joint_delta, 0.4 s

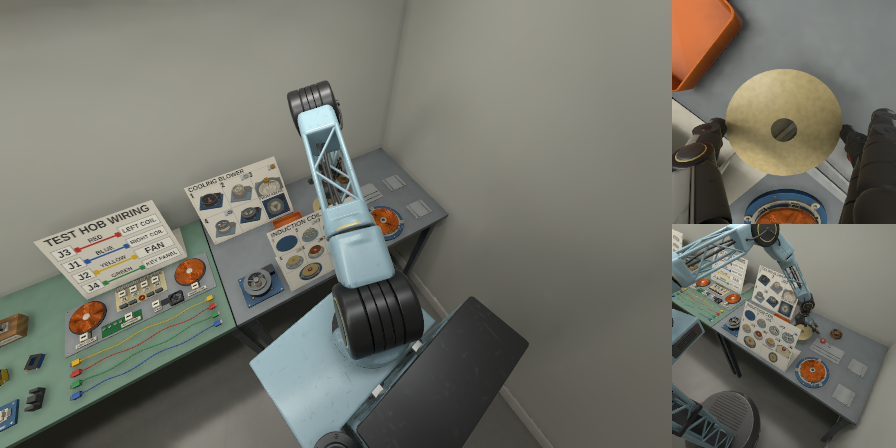R joints 26 73 -12 84 35 26 -1, 671 -393 69, 6 3 -100, 50 -86 0, 150, tips 0 -88 176, 30 115 165, 0 86 178, -30 113 166. Torso joints 852. Base. Camera -6 156 1133, 43 -38 -82, -67 -75 0

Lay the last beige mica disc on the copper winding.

R528527430423554573633485t500504501i500501500m500494502r500497501 B500500500
